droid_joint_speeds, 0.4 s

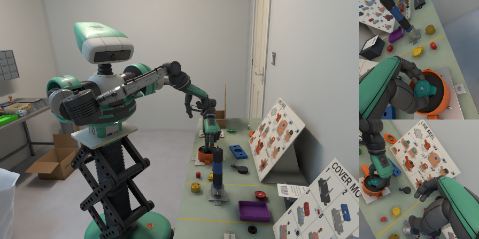R joints 103 20 -77 92 86 -68 16, 487 102 302, 0 1 -100, 52 86 1, 38, tips 15 20 124, 24 73 126, 6 74 125, -10 40 66, -21 39 60. L joints 26 81 -34 117 92 -45 -20, 433 263 77, -4 -7 -100, -70 71 -2, 32, tips 15 -22 124, 24 -68 126, 6 -69 125, -10 -43 56, -22 -42 51. Torso joints 241. Base. Camera 1037 -684 621, -60 73 -33, 78 62 -5

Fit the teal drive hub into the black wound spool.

[0.00, 0.00, 0.00, 0.00, 0.00, 0.00, 0.00, 0.60, 0.000, 0.000, 0.000, 0.000, 0.000, 0.000, 0.000, 0.000, 0.000, 0.000, 0.000, 0.000, 0.000, 0.000, 0.000, -0.01, -0.03, -0.01, -0.05, 0.04, 0.00, -0.04, 0.82, 0.000, 0.000, 0.000, 0.000, 0.000, 0.000, 0.000, 0.000, 0.000, 0.000, 0.000, 0.000, 0.000, 0.000, 0.000, 0.000, 0.000, 0.000, 0.000]
